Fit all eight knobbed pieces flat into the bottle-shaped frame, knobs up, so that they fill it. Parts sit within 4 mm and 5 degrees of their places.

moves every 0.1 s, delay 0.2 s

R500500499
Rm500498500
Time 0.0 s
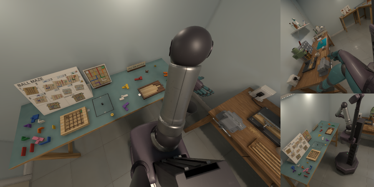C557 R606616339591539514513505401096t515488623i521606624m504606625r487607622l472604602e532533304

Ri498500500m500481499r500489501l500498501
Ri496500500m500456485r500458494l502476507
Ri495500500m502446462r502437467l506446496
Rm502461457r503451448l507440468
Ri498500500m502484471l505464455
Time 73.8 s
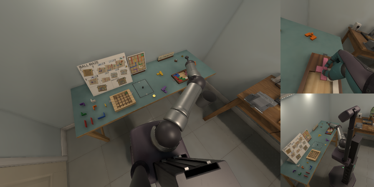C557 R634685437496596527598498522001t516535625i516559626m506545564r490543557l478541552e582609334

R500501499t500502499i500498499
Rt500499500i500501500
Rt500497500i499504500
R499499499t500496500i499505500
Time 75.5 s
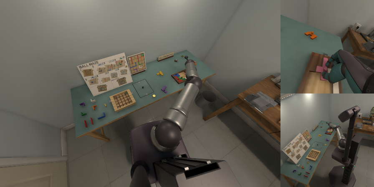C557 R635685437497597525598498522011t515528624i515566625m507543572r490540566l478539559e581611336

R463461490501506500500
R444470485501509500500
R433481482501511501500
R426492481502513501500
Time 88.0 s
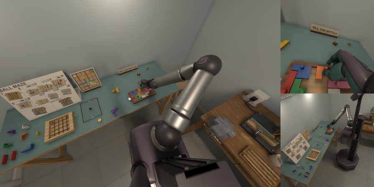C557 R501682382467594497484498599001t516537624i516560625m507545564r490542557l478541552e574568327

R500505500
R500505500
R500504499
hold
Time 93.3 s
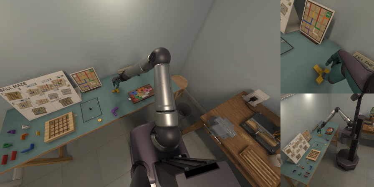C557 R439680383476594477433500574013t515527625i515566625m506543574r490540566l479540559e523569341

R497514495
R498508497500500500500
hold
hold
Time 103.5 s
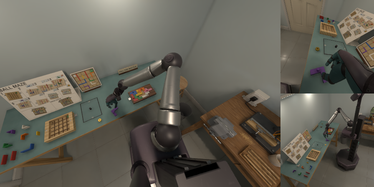C557 R442677327503595470400500490013t515526624i515566626m506544574r490540566l479539560e541577345

hold
hold
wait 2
R501507495
R502514491
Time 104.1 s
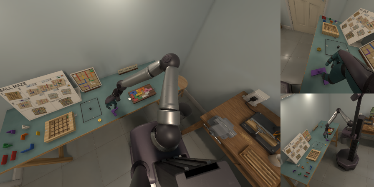C557 R441678326504595470401500488013t515526624i515566626m506544574r490540566l479539560e539579346

R502521489
R502521490
R502519491500500501500
R502514493
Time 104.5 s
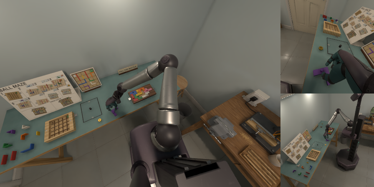C557 R441683324504595470401500488013t515526624i515566626m506544574r490540566l479539560e537581346

R501508496
R501503498
hold
Rt500504500i500494500
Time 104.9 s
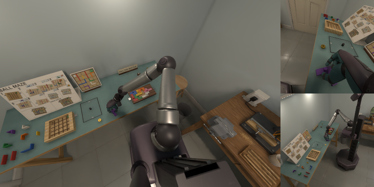C557 R441687321503595470401500488013t515526624i515566626m506544574r490540566l479539560e536584348

hold
Rt500504500i501494500
Rt500504500i501494500
Rt500504500i501494500
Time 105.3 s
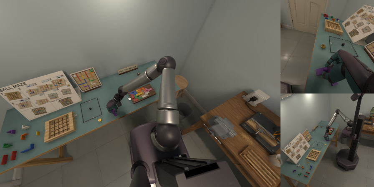C557 R441687321503595470401500488007t515530624i515561626m506544574r490540566l479539560e536584348

Rt500504500i501494500
Rt500502499i500496498
Rt501506498i501492497m500500498r500500498l500500498
Rt501508498m500500497r500500497l501500497
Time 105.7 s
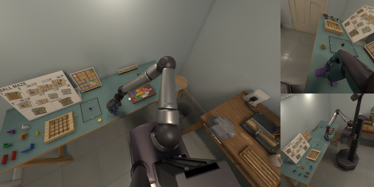C557 R441687322503595470401500488003t515532625i516557627m506543574r490540566l479539560e536584348

Rt501509498i501493498m500500497r500500497
Rm500500497r500500497l501500497
Rt500507498i501492497m500500497r500500497
Rm500500497r500500497l500500498
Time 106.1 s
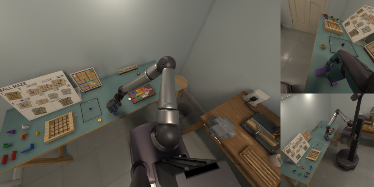C557 R442687322503595470401500488002t515533624i516556626m506544571r490540563l479539557e536584348

Rm500500497r500500497l500500498
R501498499
R501488499t501507498m500500497r500501498l500501498
R501476500500501500500
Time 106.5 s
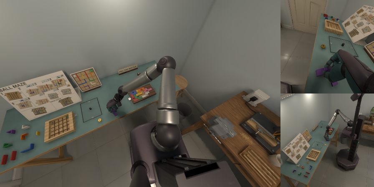C557 R441687322503595470401500488002t515533624i516556626m506544567r490540559l479539554e536584348

R505464504500508500500
R510459509500517500500i501493498m500501499r499502499l500501499
R517466517500525500500
R521476523500531500500
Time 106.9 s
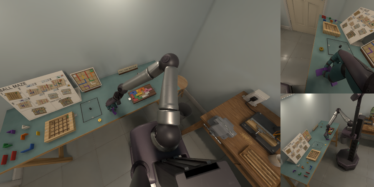C557 R442679322502595470400500493002t515532624i516556625m506544565r490541558l479540552e538579346

R523487526500533500500
R523493526500534500500
R522496524500534500500
R522498523500535500500
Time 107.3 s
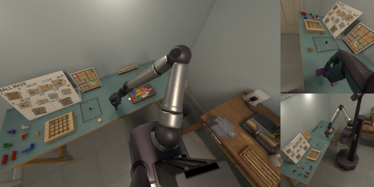C557 R448671330491595471404500529003t515533624i516556626m506545564r490542557l478541552e543563336

R521499521500535500500
R520499520501535500500
R519499519501534500500
R519499518501534500500
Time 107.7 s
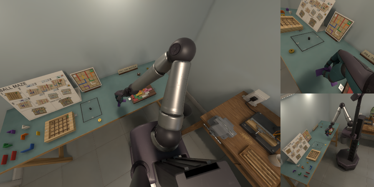C557 R455671339480595477425500566003t515533624i516556626m506545564r490542557l478541552e539551328

R519499517501534500500
R520499517501534500500
R520499516501534499500
R520500515500535499500
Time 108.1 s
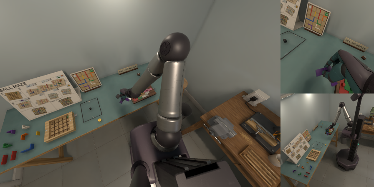C557 R461671346472595488458499591003t515533624i516556626m506545564r490542557l478541552e529544320

R520500514500535499500
R520500513500535500500
R520499512500534500500
R520499512500534500500e480501494
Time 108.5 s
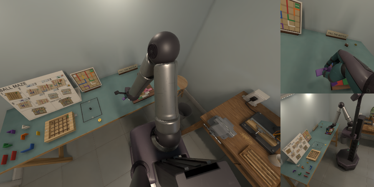C557 R468671352470595500499499600003t515533624i516556626m506545564r490542557l478541552e518541315

R520500512500534499500e483503497
R520501512500534499500
R521500511500535499500
R522499511500535500500
